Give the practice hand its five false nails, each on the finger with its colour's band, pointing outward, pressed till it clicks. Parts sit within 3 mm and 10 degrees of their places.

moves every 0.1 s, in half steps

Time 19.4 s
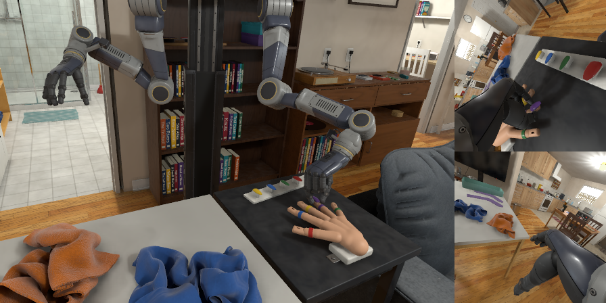C524 R388572482521592467474473407096t515488623i521606624m504606625r487607622l472604602e443573541 L568620438502597475597504525007t515469624i515437626m507456571r490459563l479461558e542564508

Lm500500502r500500502l500500502
L501498502m500500502
L501492502m500500502r500501501
L500486504t500496500i501506500m500500502r500501501
L500484504t500495500
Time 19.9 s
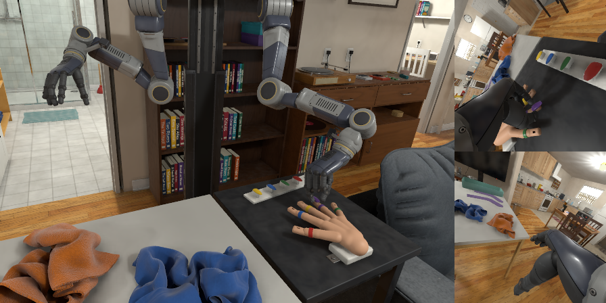C524 R388572482521592467474473407096t515488623i521606624m504606625r487607622l472604602e443573541 L568619438502597475597504526007t515469624i515437626m507456573r490460565l478461559e542564508

L499486503t500495500i501507500
L499490503t500495500i501507500
Lt500496500i501507499
L501500502501500502500t500496500i500505499
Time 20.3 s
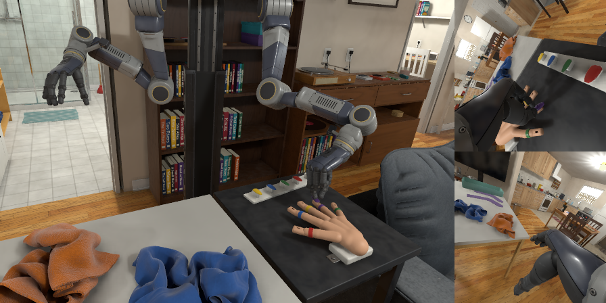C524 R388572482521592467474473407096t515488623i521606624m504606625r487607622l472604602e443573541 L568616438502597475597504525000t515462624i517447626m507456574r490460566l478461559e541564508

Lt500495500
L501502502t500498499i500502499
L499504503t500495498i501506498m500500498r500499498l500500499
L499510503t500495498m500500497r500500497l501500497
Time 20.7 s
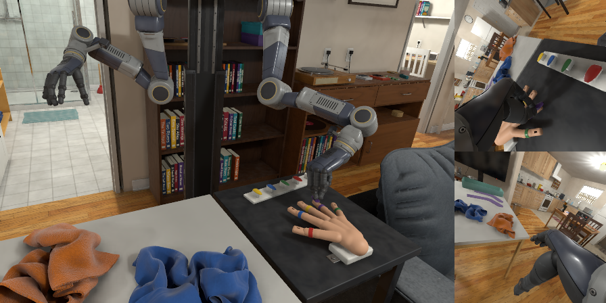C524 R388572482521592467474473407096t515488623i521606624m504606625r487607622l472604602e443573541 L568617439501597476597505525000t515460624i517449625m507456574r490460565l478461559e542564508

L498514501m500500497r500500497
L501520502i501506498m500500497r500500497l500500498
L501526502500500500500m500500497l500499498
L502532503r500499498
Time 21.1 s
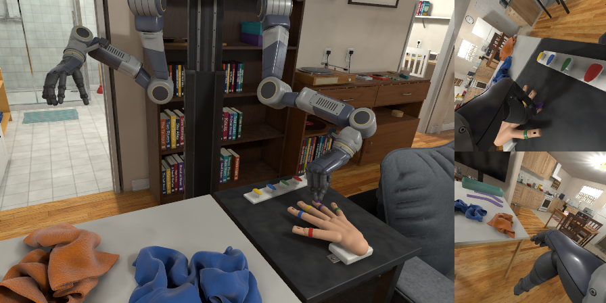C524 R388572483521592467474473407096t515488623i521606624m504606625r487607622l472604602e443573541 L568618438501597474597506526000t515460624i517450625m507456569r490460562l479460556e542564508

L502538503
L502538503
hold
L504528502
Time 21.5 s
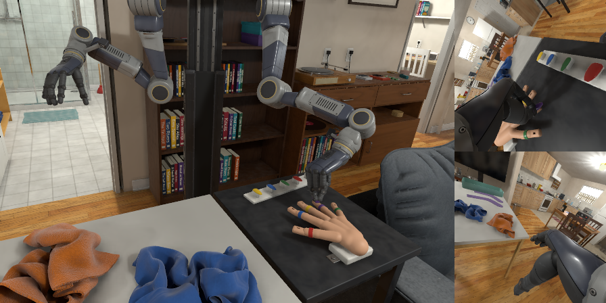C524 R387572483521592467474473407096t515488623i521606624m504606625r487607622l472604602e443573541 L567618438501596473596506526000t515461624i517450625m507456569r490459561l479460555e542564508

L504514502
L502502503
L502494503
L502492503t500498499i500501499m500500501r500500501l500500501
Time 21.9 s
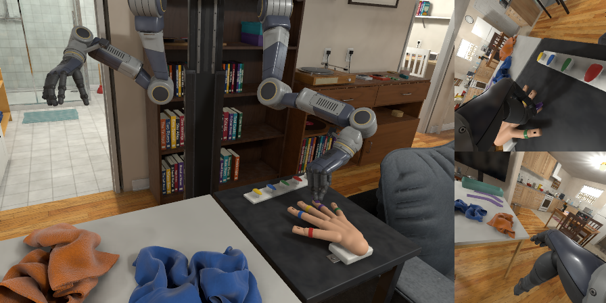C524 R388572482521592467474473407096t515488623i521606624m504606625r487607622l472604602e443573541 L568618438501597475597505526000t515461624i517449625m507456569r490459561l479460555e542564508

L499492503t500504500i499494500m500500504r500501503l500500502
L499496503t500508500i498489500m500500505r500501505
Li499489500m500500504l500500502
L501506502t500505500i499493500l500500502
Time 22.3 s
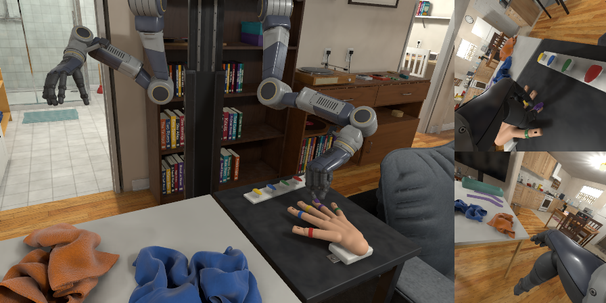C524 R388572482521592467474473407096t515488623i521606624m504606625r487607622l472604602e443573541 L568617438501597475597505525004t515467624i516440625m507456573r491460565l479460557e542564508

L501510502
L501510502l500501501
L499510503t500495500i500503500l500501501
L499508503i500504500
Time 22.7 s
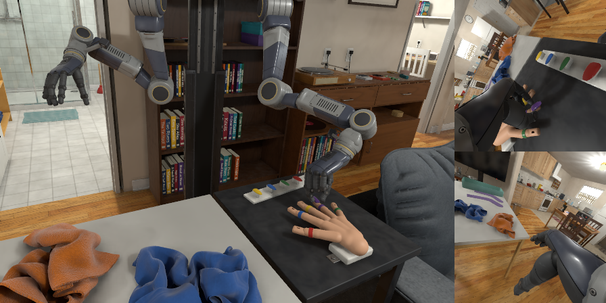C524 R388572482521592467474473407096t515488623i521606624m504606625r487607622l472604602e443573541 L568619438501597475597505526005t515468624i515438625m507456574r491460566l478461559e542564508

hold
Lt500499500i500501500
Lt501496499i501504499m500500498r499500498l501500499
L500502500m500500497l501500497
Lt501495499i501505499m500500497r500500497
L499498503m500500497
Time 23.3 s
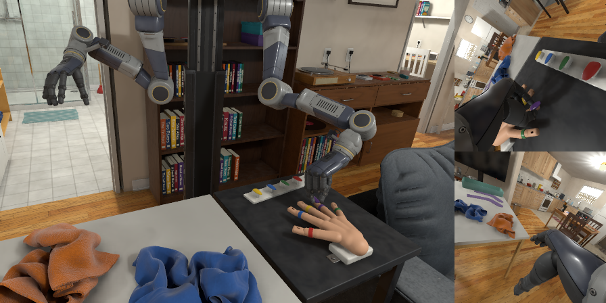C524 R388572482521592467474473407096t515488623i521606624m504606625r487607622l472604602e443573541 L568620438501597475597505526002t515465625i516440626m507456571r490460563l479461557e542564508

L499496503m500500497r500499498l500499498
L498494501
hold
L501496502
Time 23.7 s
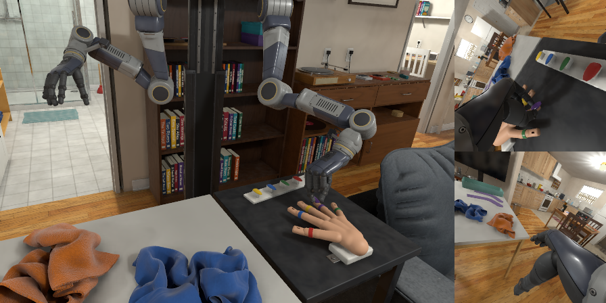C524 R388572482521592467474473407096t515488623i521606624m504606625r487607622l472604602e443573541 L568619438501597475597505526001t515465625i516441626m507456569r490459561l479460555e542564508

hold
Lt500494499i500504499r500499499
hold
L499498503t500496499i500503499
L499494503500494500500t500499500i500501500r500501500
L498490504500486500500t500501500i500499500r500501501
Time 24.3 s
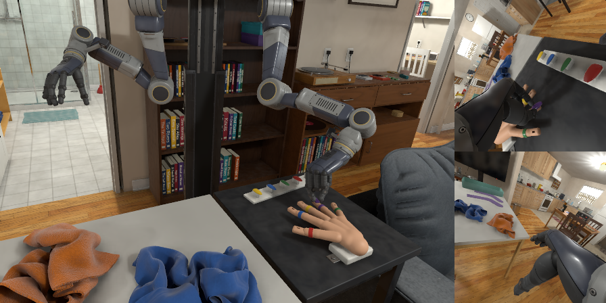C524 R388572482521592467474473407096t515488623i521606624m504606625r487607622l472604602e443573541 L568618439502597475596505529000t515463625i516442626m507456568r490459561l479460555e542565509

L497484506500468500500t500503500i500497500
L494480510500450500500t500508500i499493500m500500502r500500502l500500501e456522547
L492478518500432500500t500508500m500501503r500500502l500501502e450530576
L492478526500420500500m500501503r500500502l500501503e458534606
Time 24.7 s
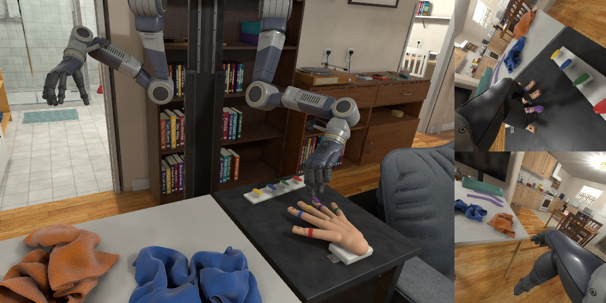C524 R388572482521592467474473407096t515488623i521606624m504606625r487607622l472604602e443573541 L567614441512597479575505566010t515471625i515435626m507457571r490460563l478460557e534570520

L494480529500420500500m499500502r500500502
L495484526500424500500m499500502r500500502
L494488525500428500500m500500502r500500502l501500501
L493490523500432500500l501500501
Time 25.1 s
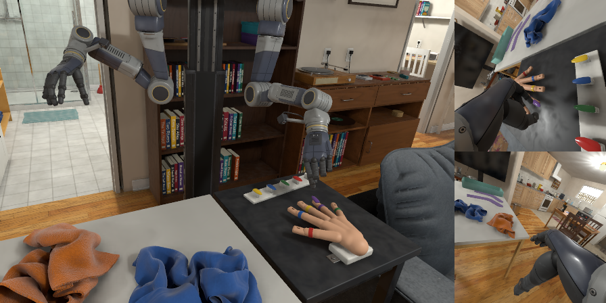C524 R388572482521592467474473407096t515488623i521606624m504606625r487607622l472604602e443573541 L566611448523597490528504596011t515472625i515434626m506457573r490460565l479461559e534574544

L493490523498434501500
L494492525498434501500
L494492525498432501500
L495492526500430500500
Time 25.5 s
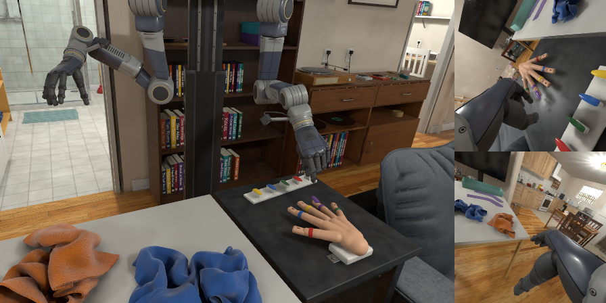C524 R388572482521592467474473407096t515488623i521606624m504606625r487607622l472604602e443573541 L565609453525597501479505598011t515472625i515434626m507457574r490460566l479461559e542574555

L494494529500420500500
L494494534500410500500
L495494535500406500500
L496496537500404500500
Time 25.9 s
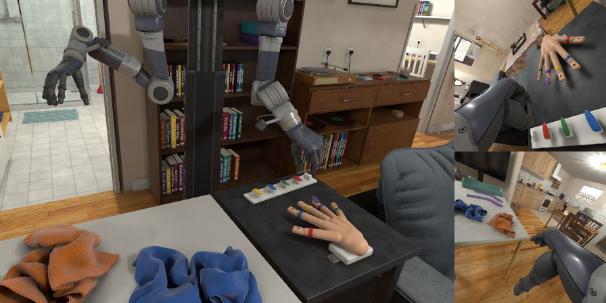C524 R388572482521592467474473407096t515488623i521606624m504606625r487607622l472604602e443573541 L564608461519597515423506564011t515472625i515434626m507457574r490460566l479461559e538575549

L495498535503404501500
L495498535503404501500e434488428
L497500534501406502500e437482428
L496502533501412502500
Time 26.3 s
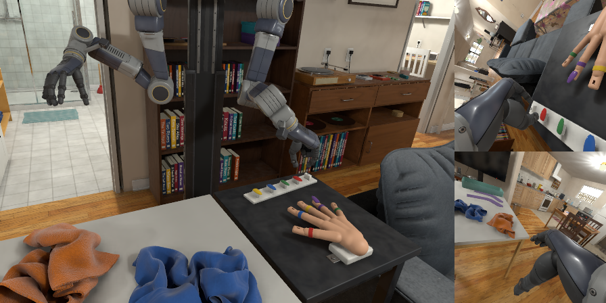C524 R388572482521592467474473407096t515488623i521606624m504606625r487607622l472604602e443573541 L562607468505597524400505498011t515472625i515434626m507457574r490460566l479461559e526572535

L498502529503422501500
L498504524503432501500
L500504519501448502500e477482458
L499504514501462502500e474482469
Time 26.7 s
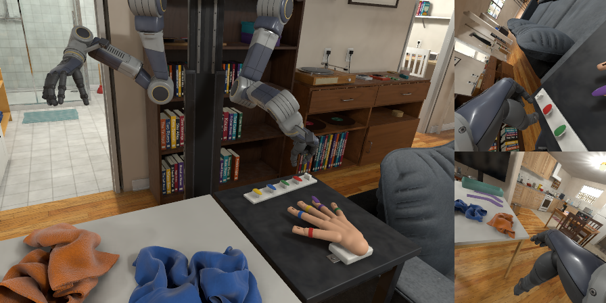C524 R388572482521592467474473407096t515488623i521606624m504606625r487607622l472604602e443573541 L562608473493597524411505454011t515472625i515434626m507457574r490460566l479461559e519568523

L500504512500476500500e478486478
L500504507500488500500e484490489
L500502504500494500500
Le491494496
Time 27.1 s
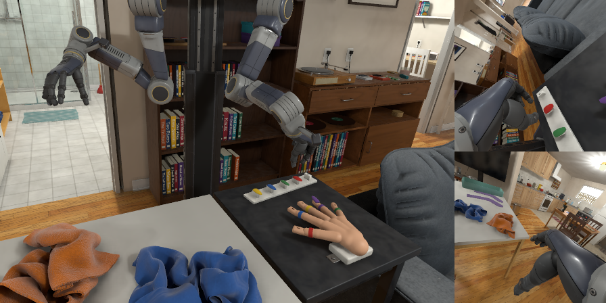C524 R388572482521592467474473407096t515488623i521606624m504606625r487607622l472604602e443573541 L561609474491597523416505445011t515472625i515434626m507457574r490460566l479461559e516566520

L501500502
hold
hold
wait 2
L501514502e492496498
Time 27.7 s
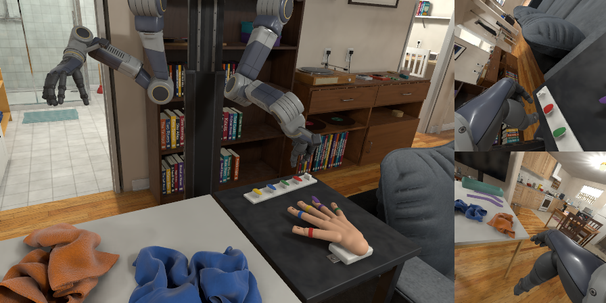C524 R388572482521592467474473407096t515488623i521606624m504606625r487607622l472604602e443573541 L561609474491597523416505446011t515472625i515434626m507457574r490460566l479461559e515565520

L501528502e486494496
L501538502500502500500e492496498
L501540502
L501536502
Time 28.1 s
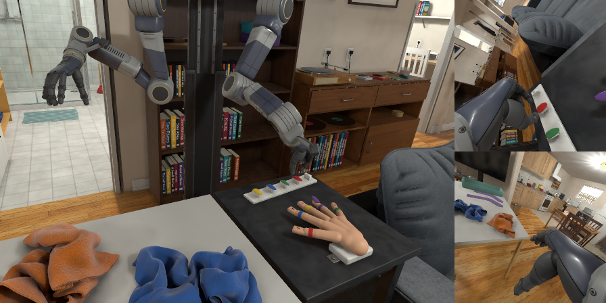C524 R388572482521592467474473407096t515488623i521606624m504606625r487607622l472604602e443573541 L561617474491597524416505447011t515472625i515434626m507457574r490460566l479461559e513565520

L501530502t500494500i500505500
L501520502i501506500
L501510502t501494500i501506500
L501504502t501499500i501504500
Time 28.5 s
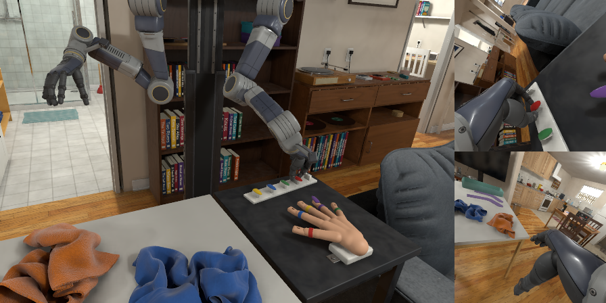C524 R388572482521592467474473407096t515488623i521606624m504606625r487607622l472604602e443573541 L561621473491597524416505446006t514468625i515438626m507457574r490460566l479461559e514565519

Lt501495498i501505498m500500499r500500499
Lt501494498m500500497r500500497l500500498
hold
L501496502m500500497r500500497l500500497
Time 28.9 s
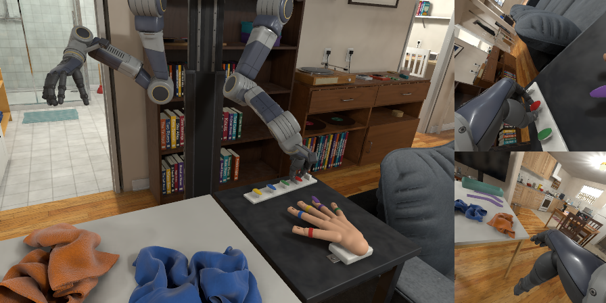C524 R388572482521592467474473407096t515488623i521606624m504606625r487607622l472604602e443573541 L561622473491597524416505446005t515468624i516439625m507457571r490460564l479461558e514565519

L501492502t501495499m500500497l500499498
L501488502
L501486502r500499499
L501488502
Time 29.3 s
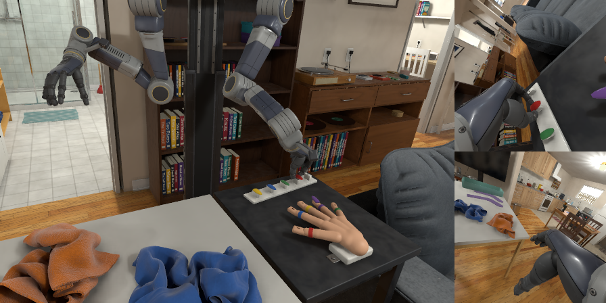C524 R388572482521592467474473407096t515488623i521606624m504606625r487607622l472604602e443573541 L561619473491597524416505446005t515468625i516439625m507457569r490459562l479460556e514565520

L501490502
hold
hold
hold
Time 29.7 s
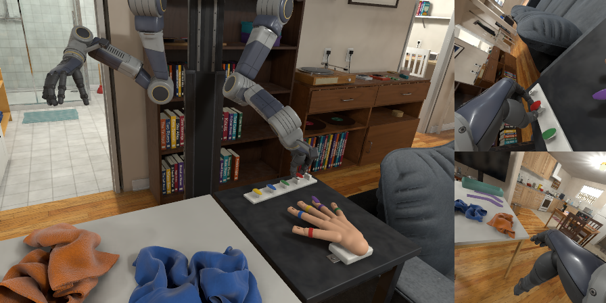C524 R388572482521592467474473407096t515488623i521606624m504606625r487607622l472604602e443573541 L562618473491597524416505446005t515468625i516439625m507457569r490459561l479460556e514565520

L500490500500506500500
L499480494500514500500
L494474478500530500500
L491472461498546501500
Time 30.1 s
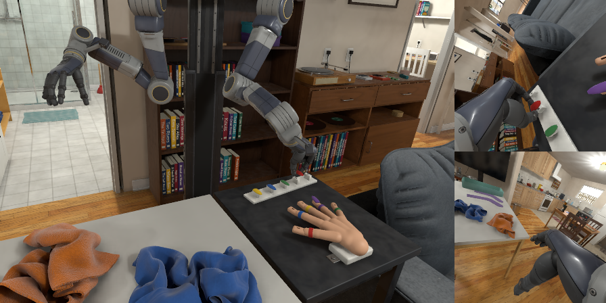C524 R388572482521592467474473407096t515488623i521606624m504606625r487607622l472604602e443573541 L561615471494597525410505457005t515468625i516439625m507457569r490459561l479460556e514565521

L488474444498562501500
L485476432500574500500
L483480424500582500500
L481486421499586503500e506508515
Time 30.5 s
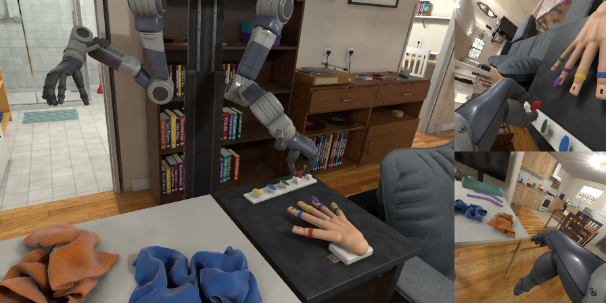C524 R388572482521592467474473407096t515488623i521606624m504606625r487607622l472604602e443573541 L558610456507597524401505510005t515468625i516439625m507457569r490459561l479460556e515567524

L481490421499586503500e508508514
L483490420498586501500e513508511
L484494419498586501500
L485496420498586501500
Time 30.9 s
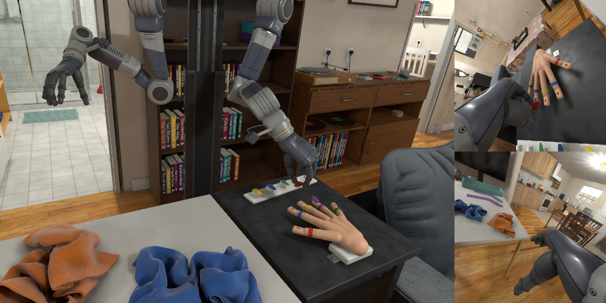C524 R388572482521592467474473407096t515488623i521606624m504606625r487607622l472604602e443573541 L554608438520597516427503569005t515468625i516439625m507457569r490459561l479460556e517568526

L485496423498588501500
L484498426498588501500
L488500433498584501500
L492502440498578504500
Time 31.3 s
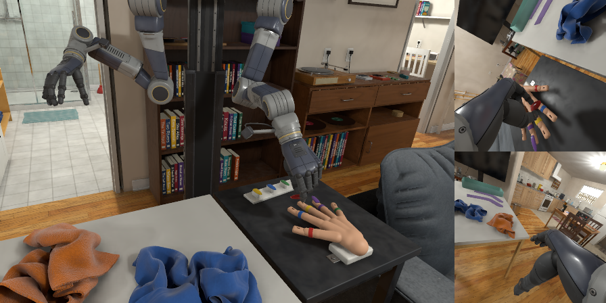C524 R388572482521592467474473407096t515488623i521606624m504606625r487607622l472604602e443573541 L550607421526597502484502599005t515468625i516439625m507457569r490459561l479460556e521568522

L493502449498570504500
L495502456498560501500
L497504467498546501500
L497504476498532501500
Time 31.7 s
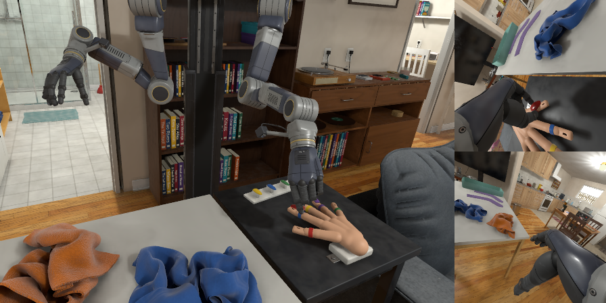C524 R388572482521592467474473407096t515488623i521606624m504606625r487607622l472604602e443573541 L549608410523597490529503596005t515468625i516439625m507457569r490459561l479460556e526566513

L498504485498520501500
L499502491499510503500
L499504498501504502500
L500502500
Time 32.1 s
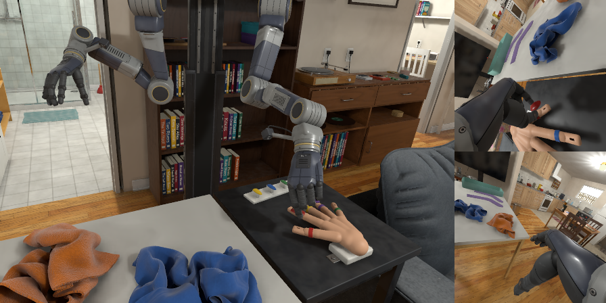C524 R388572482521592467474473407096t515488623i521606624m504606625r487607622l472604602e443573541 L548609407521597488539503592005t515468625i516439625m507457569r490459561l479460556e528564510

hold
hold
hold
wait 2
L501508502
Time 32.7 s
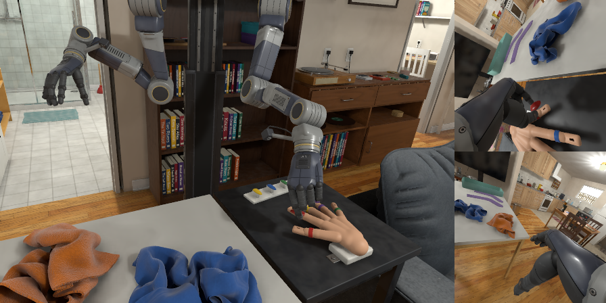C524 R388572482521592467474473407096t515488623i521606624m504606625r487607622l472604602e443573541 L548610407521597488539503592005t515468625i516439625m507457569r490459561l479460556e528564510

L501518502
L501524502
L499524503497500499500
L498520501
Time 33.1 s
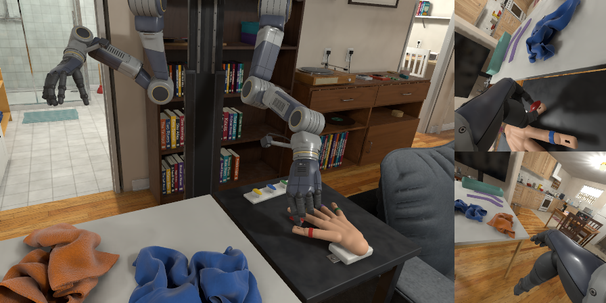C524 R388572482521592467474473407096t515488623i521606624m504606625r487607622l472604602e443573541 L548615407522597487539503592005t515468625i516439625m507457569r490459561l479460556e528565510

L498518501500500500500e495496496
L501512502
L499508503
L501506502
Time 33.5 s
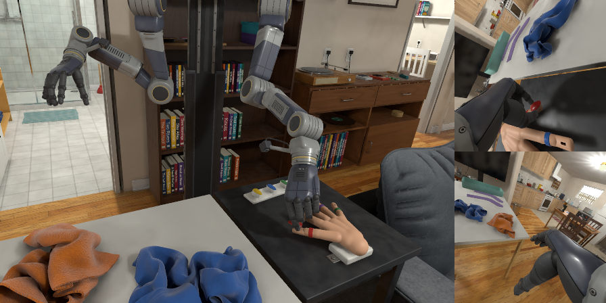C524 R388572482521592467474473407096t515488623i521606624m504606625r487607622l472604602e443573541 L548618407522597488539503592005t515468625i516439625m507457569r490459561l479460556e528564510

L501504502
L501502502
L501504502
L501504502
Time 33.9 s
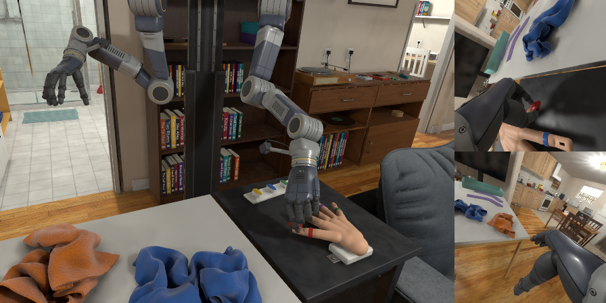C524 R388572482521592467474473407096t515488623i521606624m504606625r487607622l472604602e443573541 L548619407522597488539503592005t515468625i516439625m507457569r490459561l479460556e528564510

L501502502
hold
hold
Lt501496499i500503499
L501500502t500499500i500501500
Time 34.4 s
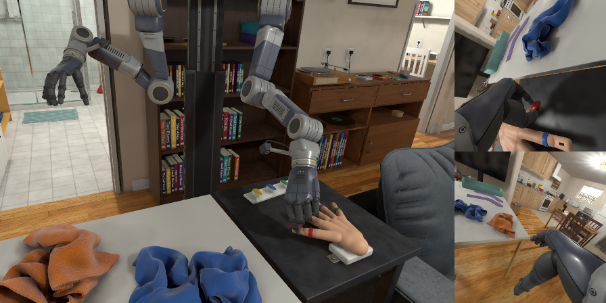C524 R388572482521592467474473407096t515488623i521606624m504606625r487607622l472604602e443573541 L548619407522597488539503592005t515468625i516439625m507457569r490459561l479460556e528564510

Lt500501500i500499500
L501500502t500502500i500498500
Lt500503500i500497500
Li500498500
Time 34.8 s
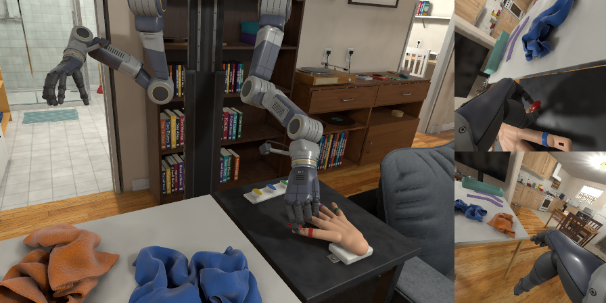C524 R388572482521592467474473407096t515488623i521606624m504606625r487607622l472604602e443573541 L548620407522597488539503592007t515470625i516437625m507457569r490459561l479460556e528564510

Lm500500502r500500501l500500501
Li499500500r500500502l500500502
Lm500500502r500501503
Li499500500m500500502r500501503l500500502
Lm499500502
Lm499500502r500500502
Lm500500502l501501501
Lm500500502
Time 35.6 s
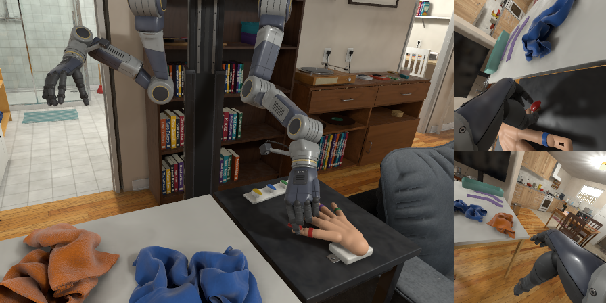C524 R388572482521592467474473407096t515488623i521606624m504606625r487607622l472604602e443573541 L548620407522597488539503592010t515471625i515435625m506457573r491460566l479460559e528564510

L499498503
L499492503
L499486503498502501500t500495500i501505500
L499486503t500494500
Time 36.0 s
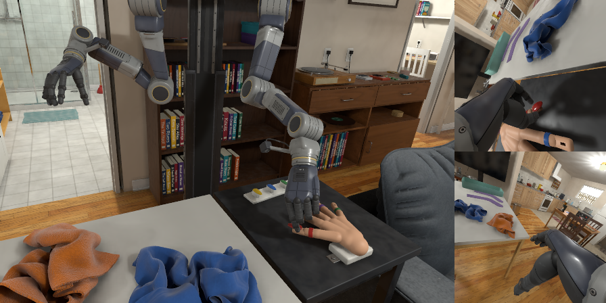C524 R388572482521592467474473407096t515488623i521606624m504606625r487607622l472604602e443573541 L548618407521597487539504592006t515469625i516438626m506457574r491460566l479461559e528564510

L499488503497502499500t500494500i501506500
L501490502t500494500i500505500
L501494502t500494500i500505500
L501498502t500494500i501506500
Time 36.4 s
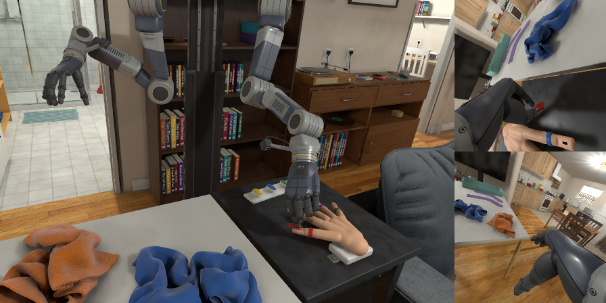C524 R388572482521592467474473407096t515488623i521606624m504606625r487607622l472604602e443573541 L548616407521597486540505592000t515463625i516444626m506457574r491460566l479461559e528565511

L501500502t500494500i501506500
L501504502t500495498i501505498r499500499
L501506502t500494498i501506498m500500498r499500497l500500498
L501510502m500500497r500500497
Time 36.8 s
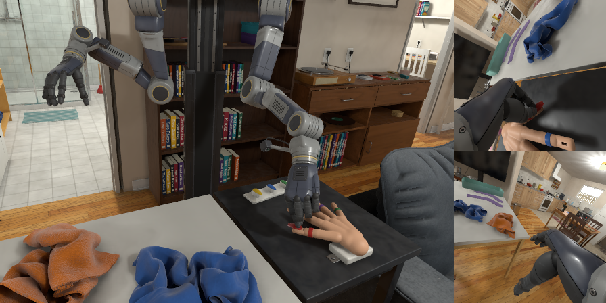C524 R388572482521592467474473407096t515488623i521606624m504606625r487607622l472604602e443573541 L548617407521597486540505592000t515460625i517450625m506457573r490460564l479461558e528565511

L501516502t500496499i500501500
L500522504i499499500m500499500r500500501l500500501
L500532504t501490498i501505498m500500499r500499500l500500499
L502538503m500500498r500499498
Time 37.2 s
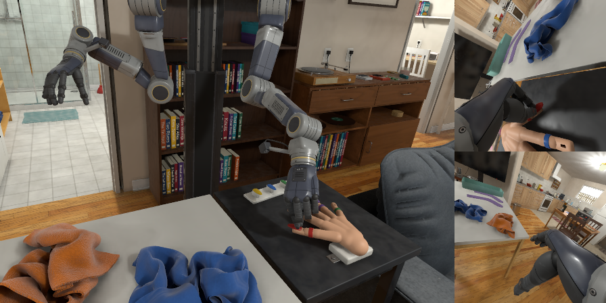C524 R388572483521592467474473407096t515488623i521606624m504606625r487607622l472604602e443573541 L547618407522596484540506592000t513461625i517451625m506457571r490459564l479461557e528565510

L503544505l500499498
L503548505504502502500m500500498r500500498
L505546504i500504499
L505534504r500500499l501500499
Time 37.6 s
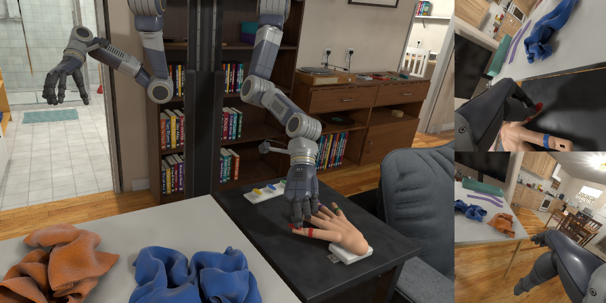C524 R387572484521592467474473407096t515488623i521606624m504606625r487607622l472604602e443573541 L547618407521596484540506592000t513460625i517450625m506457569r490459561l478460556e529564510

L505520504
L504506502
L502494503
L502492503t502496499i500501500m500500501r500500501l500500501
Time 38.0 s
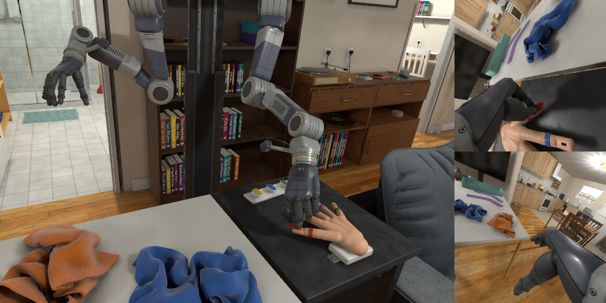C524 R388572482521592467474473407096t515488623i521606624m504606625r487607622l472604602e443573541 L548617407521597486540505591000t514460626i517449625m506457569r490459561l479460555e529565511

Lt501505499i499492500m500500504r500500502l500501502
Lt501511499i498484501m500500505r499499503l500501504
Lt501511499i499488499m500500504r499500503
L499504503i499493500r500500502
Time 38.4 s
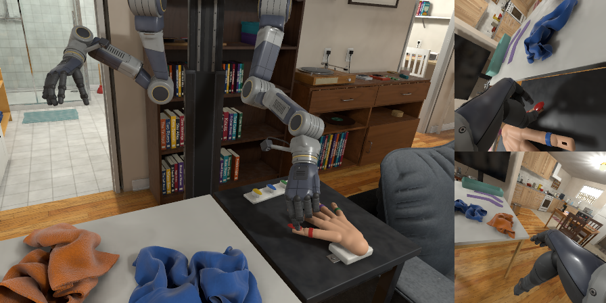C524 R388572482521592467474473407096t515488623i521606624m504606625r487607622l472604602e443573541 L548617407521597486540505591008t515469624i515437625m506457574r490459565l479461559e529565511

L501510502t500503500l500500501
L501512502r500501501
L501510502t500494500i501505500
L501506502i501506500
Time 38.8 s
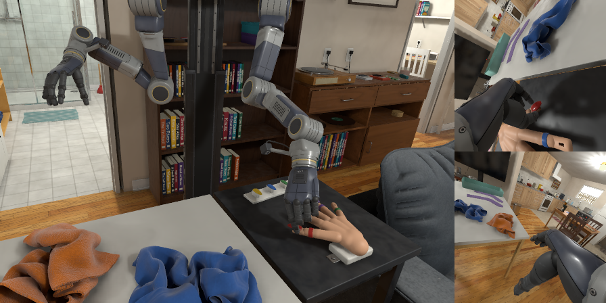C524 R388572482521592467474473407096t515488623i521606624m504606625r487607622l472604602e443573541 L548620407521597486540505591006t515469625i516438626m506457574r490460566l478461559e529565511

L501504502t500494500i501506500
Lt500497499i500503499
Lt500495498i500505498m500500498r500500498l501500498
L501502502t501495498m500500497r500500497
Lm500500497l501500497
